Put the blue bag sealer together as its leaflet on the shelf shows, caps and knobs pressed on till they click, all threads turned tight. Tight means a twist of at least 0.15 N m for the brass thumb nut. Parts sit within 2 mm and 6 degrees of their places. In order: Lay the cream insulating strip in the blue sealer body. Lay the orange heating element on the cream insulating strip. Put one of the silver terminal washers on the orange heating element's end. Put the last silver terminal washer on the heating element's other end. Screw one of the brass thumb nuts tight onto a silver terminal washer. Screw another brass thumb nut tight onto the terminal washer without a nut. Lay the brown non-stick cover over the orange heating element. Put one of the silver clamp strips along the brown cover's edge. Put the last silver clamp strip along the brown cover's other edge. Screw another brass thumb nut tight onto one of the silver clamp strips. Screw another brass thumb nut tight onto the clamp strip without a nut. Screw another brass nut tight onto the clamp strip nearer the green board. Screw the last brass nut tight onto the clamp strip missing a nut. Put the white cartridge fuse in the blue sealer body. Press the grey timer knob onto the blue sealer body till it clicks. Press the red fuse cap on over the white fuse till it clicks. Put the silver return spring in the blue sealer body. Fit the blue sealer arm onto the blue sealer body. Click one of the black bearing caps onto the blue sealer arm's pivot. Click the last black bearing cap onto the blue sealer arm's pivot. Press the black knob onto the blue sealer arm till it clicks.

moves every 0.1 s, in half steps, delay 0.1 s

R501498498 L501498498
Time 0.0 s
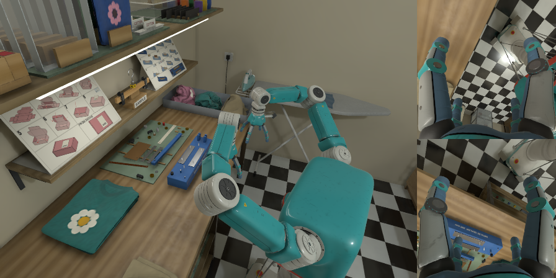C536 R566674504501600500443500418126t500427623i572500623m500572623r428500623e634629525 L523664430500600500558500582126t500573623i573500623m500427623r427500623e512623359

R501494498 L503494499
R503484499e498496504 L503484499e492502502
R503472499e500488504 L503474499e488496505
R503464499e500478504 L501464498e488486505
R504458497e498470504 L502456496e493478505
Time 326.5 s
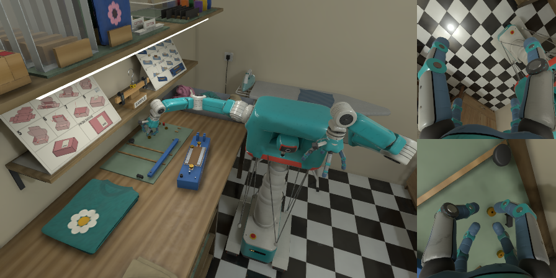C536 R415717567461591513508489599034t500476623i524500623m500524623r476500623e492680602 L618653430500600500405500532126t500573623i573500623m500427623r427500623e683632429

R491498550505500512500
R496498532503500506500
R498498515503500504500
hold
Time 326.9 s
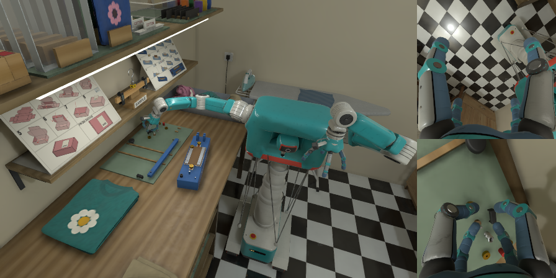C536 R413717576454588516509487599034t500476623i524500623m500524623r476500623e497682607 L618653430500600500405500532126t500573623i573500623m500427623r427500623e683632429

hold
hold
hold
R500498500
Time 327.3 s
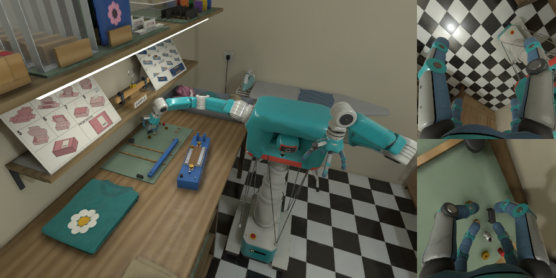C536 R413718577454587516509486599034t500476623i524500623m500524623r476500623e497682608 L618653430500600500405500532126t500573623i573500623m500427623r427500623e683632429

R499500497
hold
hold
hold
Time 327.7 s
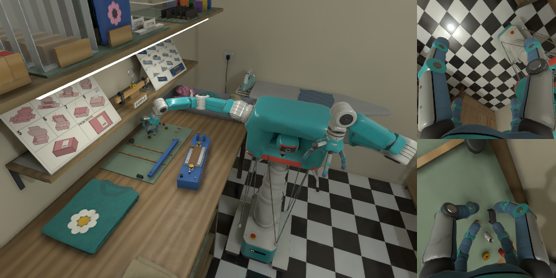C536 R412718576454587516509486599034t500476623i524500623m500524623r476500623e497682607 L618653430500600500405500532126t500573623i573500623m500427623r427500623e683632429

R500500500498500499500
R499506497497500496500
R499510497498500495500
R500512496498500495500
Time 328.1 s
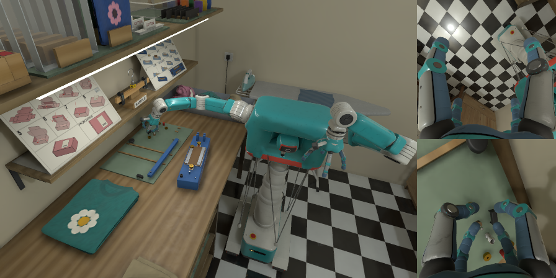C536 R412719576456588516509487599034t500476623i524500623m500524623r476500623e497683607 L618653430500600500405500532126t500573623i573500623m500427623r427500623e683632429

R500514496497500494500
R500518496496500491500
R497528496493500480500
R496536498489500466500
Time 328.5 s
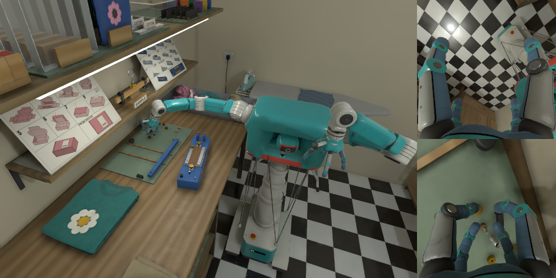C536 R412723575462592513508489599034t500476623i524500623m500524623r476500623e495683605 L618653430500600500405500532126t500573623i573500623m500427623r427500623e683632429

R497530501487500461500
R499518502488500464500
R500508500488500468500
R500504500491500475500
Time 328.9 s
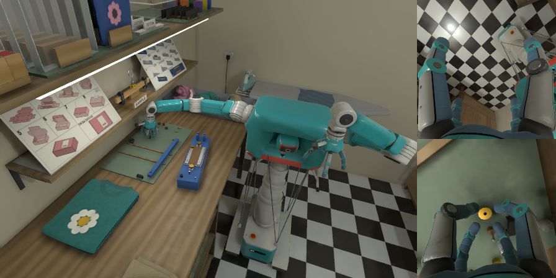C536 R412729574486599506506495600034t500476623i524500623m500524623r476500623e488682597 L618653430500600500405500532126t500573623i573500623m500427623r427500623e683632429

R499506502495500484500
R499510502498500492500
R502508501
hold
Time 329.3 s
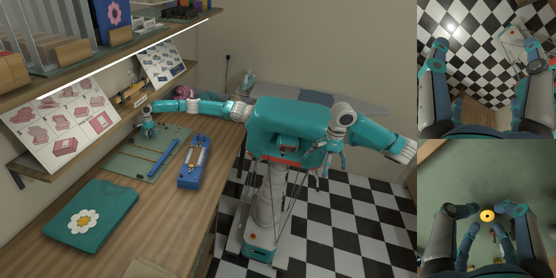C536 R412731574500600501506499600034t500476623i524500623m500524623r476500623e484681590 L618653430500600500405500532126t500573623i573500623m500427623r427500623e683632429

R499498502500500500500
R499498502
hold
hold
R499502502
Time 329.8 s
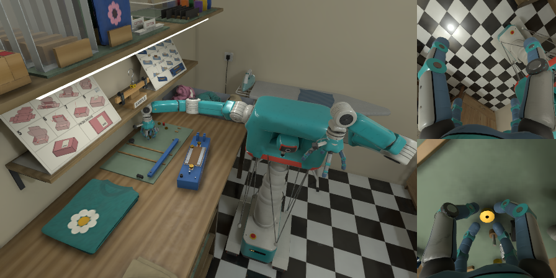C536 R412732574500600501506499600034t500476623i524500623m500524623r476500623e483681590 L618653430500600500405500532126t500573623i573500623m500427623r427500623e683632429

R497506501t500504500i495500500m500495500r505500500
Rt500505500
Rt500505500i494500500m500494500r505500500
Rt500505500i494500500m500494500r506500500
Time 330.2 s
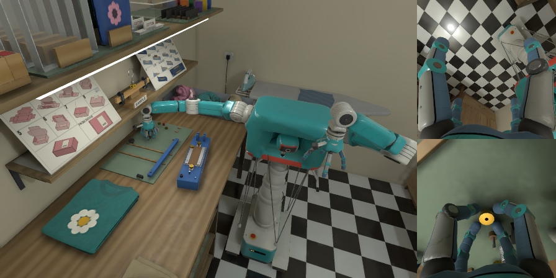C536 R412733574500600501506499600028t500479623i521500623m500521623r479500623e483681589 L618653430500600500405500532126t500573623i573500623m500427623r427500623e683632429

Rt500505500i494500500m500494500r506500500
Rt500505500i494500500m500494500r506500500
Rt500501500i498500499m500498499r502500499
Rt500506496i489500494m500489494r511500494
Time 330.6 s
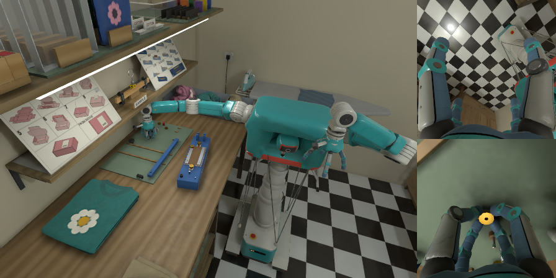C536 R412732574500600501506499600019t500484624i516500624m500516624r483500624e483681589 L618653430500600500405500532126t500573623i573500623m500427623r427500623e683632429

Rt500513492i481500488m500480488r519500488
Rt500517490i475500484m500475484r525500484
Ri477500485m500476485r523500485
Ri477500486r523500486
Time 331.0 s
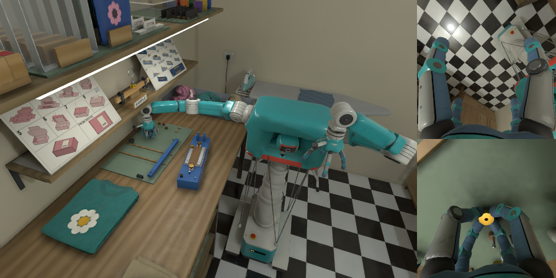C536 R412733574500600501506499600016t500485622i515500623m500514623r485500622e483681589 L618653430500600500405500532126t500573623i573500623m500427623r427500623e683632429

hold
Rm500477486
hold
hold
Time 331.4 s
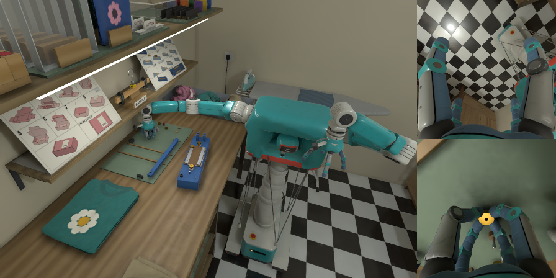C536 R412733574500600501506499600016t500485622i514500622m500514623r485500622e483681589 L618653430500600500405500532126t500573623i573500623m500427623r427500623e683632429

R500490500
R500482500
R502482501503500511500
R504484500506500522500e525508541
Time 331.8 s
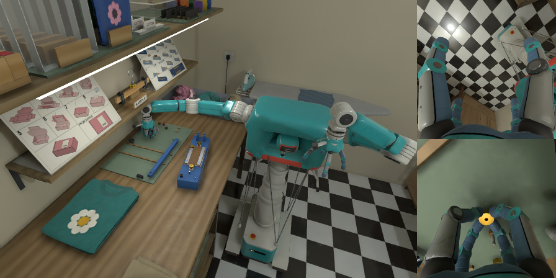C536 R412731574500600501506499600016t500485622i514500622m500514623r485500622e483680590 L618653430500600500405500532126t500573623i573500623m500427623r427500623e683632429

R506486501510500528500e536516547
R505484498511500534500
R505476498512500536500
R509468496511500534500
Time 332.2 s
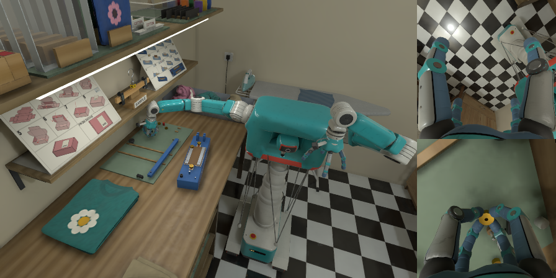C536 R413728574476597509507493599016t500485622i514500622m500514623r485500622e490683599 L618653430500600500405500532126t500573623i573500623m500427623r427500623e683632429

R523458483506500522500
R536454467500500504500
R546464459494500485500
R551478453490500469500
